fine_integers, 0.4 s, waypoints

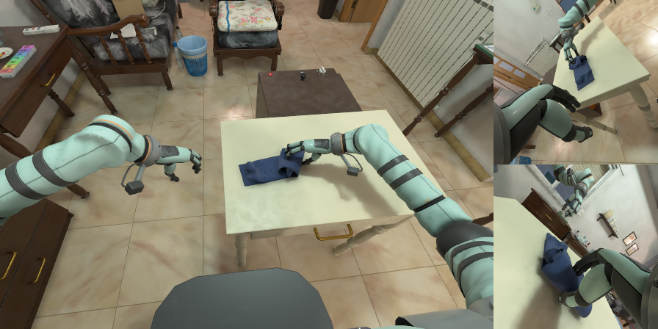R 490 -208 824, 12 40 -91, 27 87 42, 43, tips 13 11 104, 17 66 105, 4 68 105. L 423 113 897, 0 0 -100, -45 89 0, 40, tips 12 -13 105, 18 -66 106, 3 -66 105. Base. Head -6 49. Camera 134 -8 1354, 55 -7 -83, -10 -99 1
48977,-20770,82394,4566,29736,6497,4287,1288,1123,10420,1736,6551,10501,350,6789,10519,42284,11281,89708,7316,-30514,-5,4034,1246,-1274,10461,1785,-6574,10551,332,-6562,10535,0,0,0,-1031,8552

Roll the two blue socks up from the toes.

48995,-20611,82028,4588,29733,6505,3045,1286,1676,10416,1733,5911,10505,352,6006,10519,42309,11275,89699,7314,-30508,-1,4016,1272,-1233,10477,1789,-6567,10554,314,-6544,10554,1,-10,2,-1027,8550
